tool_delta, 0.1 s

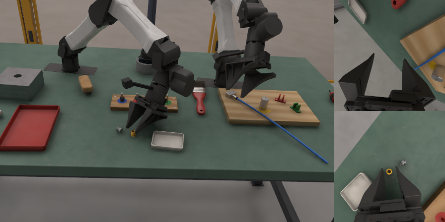R -60 547 723, -35 83 -44, -79 -1 62, 32. L 246 466 834, -15 72 -68, 76 52 39, 75. Camera 576, 4 56 83, 100 -7 0

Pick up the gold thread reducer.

R495501506500499500500 L500500500
